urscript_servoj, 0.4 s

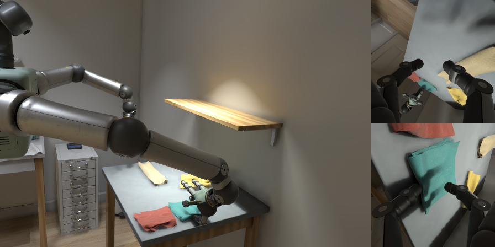R joints 85 36 -119 47 -41 63 30, 654 -260 36, -3 74 -67, -2 67 74, 35, tips 0 -28 145, 23 103 129, 0 26 146, -23 102 129. L joints 109 54 -123 94 -57 42 -14, 511 248 119, -18 -54 -82, 81 39 -44, 30, tips 0 25 145, 23 -102 129, 0 -23 146, -23 -103 129. Torso joints 702. Base. Camera 227 -1034 560, 42 88 -22, 91 -41 7
servoj([1.4847, 0.6336, -2.0787, 0.8127, -0.7090, 1.1045, 0.5161]) # right
rq_move(183) # right
set_thumb([0.000, -0.028, 0.145]) # right
set_index([0.023, 0.103, 0.129]) # right
set_middle([0.000, 0.026, 0.146]) # right
set_ring([-0.023, 0.102, 0.129]) # right
servoj([1.8945, 0.9466, -2.1526, 1.6349, -0.9905, 0.7264, -0.2510]) # left
rq_move(194) # left
set_thumb([0.000, 0.025, 0.145]) # left
set_index([0.023, -0.102, 0.129]) # left
set_middle([0.000, -0.023, 0.146]) # left
set_ring([-0.023, -0.103, 0.129]) # left
set_torso([0.702])
set_base([0.000, 0.000, 0.0000])

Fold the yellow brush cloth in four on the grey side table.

servoj([1.5322, 0.6329, -2.1531, 0.7689, -0.7207, 1.1855, 0.4906]) # right
set_thumb([0.000, -0.027, 0.144]) # right
set_middle([0.000, 0.025, 0.146]) # right
set_middle([0.000, -0.023, 0.147]) # left
set_base([0.000, 0.000, 0.0005])
